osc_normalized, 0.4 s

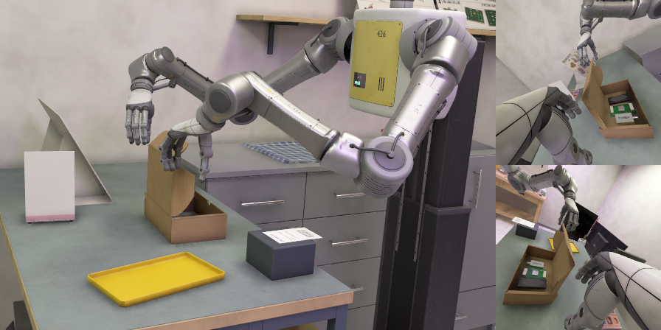R 679 -272 206, -3 17 -98, 43 89 14, 70, tips 12 8 134, 24 94 136, 6 94 135, -11 94 132. L 660 102 205, -1 -17 -99, -51 85 -14, 69, tips 12 -8 134, 25 -93 135, 7 -93 135, -11 -94 132. Base. Camera 1051 1382 522, -38 -90 -22, -93 37 6

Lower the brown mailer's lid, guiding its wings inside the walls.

[0.051, 0.263, -0.154, -0.003, 0.021, -0.084, -0.36, 0.000, 0.000, 0.000, 0.000, 0.000, 0.000, 0.000, 0.000, 0.000, 0.000, 0.000, 0.000, 0.077, -0.264, -0.160, -0.015, 0.016, 0.088, -0.35, 0.000, 0.000, 0.000, 0.000, 0.000, 0.000, 0.000, 0.000, 0.000, 0.000, 0.000, 0.000, 0.000, 0.000, 0.000]
